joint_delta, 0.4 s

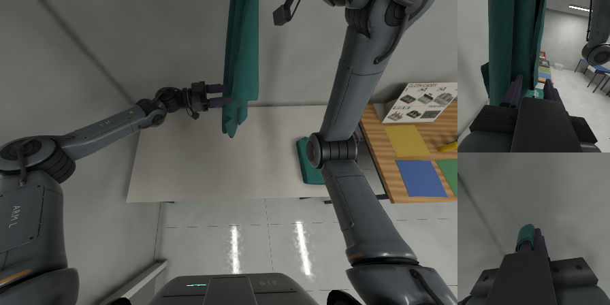R joints 66 5 -9 96 -53 -57 58, 687 -70 990, 91 42 -4, 42 -91 0, 7. L joints 80 35 -106 78 20 41 85, 613 -5 648, 10 -99 0, -99 -10 0, 46. Torso joints 778. Base. Camera 216 -2 1086, 36 -1 -93, -3 -100 0

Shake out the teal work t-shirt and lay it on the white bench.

R500500500500501500500497 L493461511484489476494500
